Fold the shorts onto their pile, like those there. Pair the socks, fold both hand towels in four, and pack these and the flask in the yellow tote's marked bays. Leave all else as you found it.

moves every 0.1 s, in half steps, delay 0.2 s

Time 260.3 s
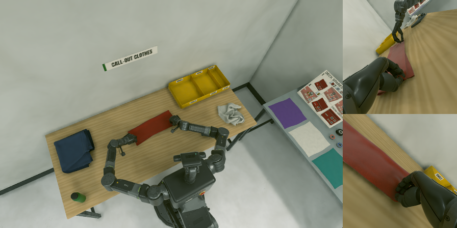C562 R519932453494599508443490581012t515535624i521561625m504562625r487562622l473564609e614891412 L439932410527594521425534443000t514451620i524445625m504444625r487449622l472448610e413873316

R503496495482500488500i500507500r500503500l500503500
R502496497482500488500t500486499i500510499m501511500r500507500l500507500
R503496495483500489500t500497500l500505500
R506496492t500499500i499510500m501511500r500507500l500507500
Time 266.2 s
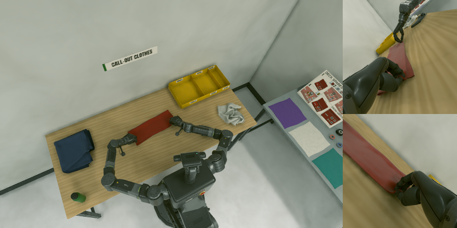C562 R519931455477594524436467569000t519547621i526557624m505555624r487552622l473555609e623892406 L439931410526594522425534443000t514451620i524445625m504444625r487449622l472448610e413872316

R493460514497506505500i494481492 L501462506508496506500i496520491
R490456522495506504500e487480520 L500458507510494507500
R487456527492504504500l499499500 L498458511512490508500m501511495r500501500
R483458532491502503500t503528483i497480491 L495460518512488508500
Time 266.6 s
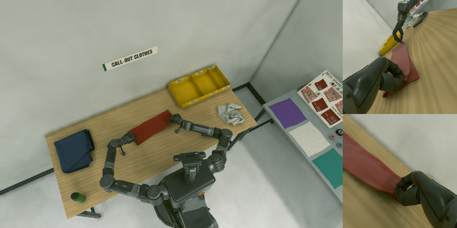C562 R517923459475594522440467573000t517547621i522557625m505555623r487552622l473555609e621890409 L439923412521594528426534443000t513451620i521445625m503445625r487449622l472448610e411870313

R482460538490502501500m500492497l500499500 L493464522511488509500t507474484e495478497
R480462542488502499500 L491468525511488509500i499520490e497478501
R478468543488502499500t503529483 L490472527511488509500m502511495e499486502
R478474543490500501500r500499500 L488476528512488508500e499490504
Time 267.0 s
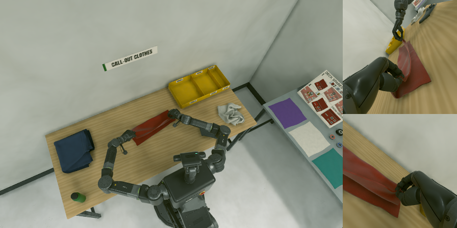C562 R513916465474595515441472576000t517547621i523557625m504554624r487552622l473554609e614885414 L437917417513592536428534439000t512451620i521445625m503445625r487450622l472448610e410865311

R477480542490500501500m500491496 L488480528510488507500
R478484543492502502500 L486482529507488507500
R477488545492502502500m501491496 L485484531507488507500
R478490543492502502500i497479491l500499500 L485488531506488506500
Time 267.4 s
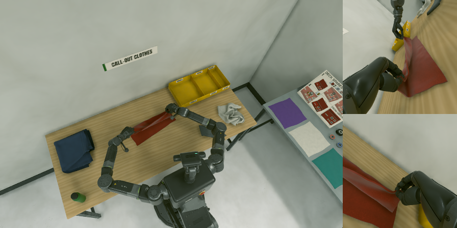C562 R508912475474596508442478578000t517547621i523557625m503554624r487551622l473554609e606882418 L433913423505590543432534435000t513451620i521446625m504445625r487450622l472448610e410863313

R479490539492502502500 L487492527504490505500
R483494532494502501500 L490494522505492503500
R487494523497502501500 L492494516505494503500
R495498511 L496496507
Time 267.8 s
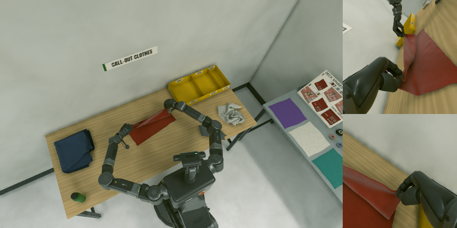C562 R503911484474596502443483580000t515548621i516556625m504555624r487551622l473553609e596879421 L430911430498589547436535432000t512451620i521446625m504444625r487450622l472448610e411863316

hold
Rt505529482 L501498498
hold
hold
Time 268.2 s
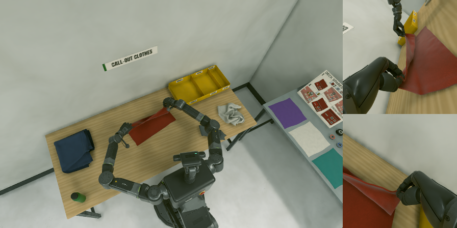C562 R502911485474596502443483580000t516548621i516557625m504555624r487551622l473553609e594879421 L429911431497588547436535431000t512451620i521446625m504444625r487450622l472448610e411863317

hold
hold
R503498499
hold
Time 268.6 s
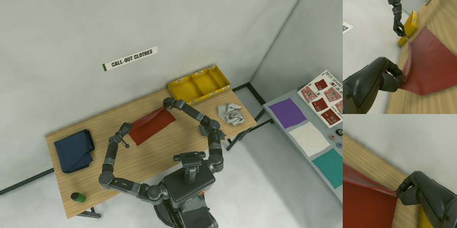C562 R502911485474596502443483580000t516548621i517557625m504555624r487551622l473553609e594879421 L429911431497588547436535431000t512451620i521446625m504444625r487450622l472448610e411863317

hold
hold
hold
hold
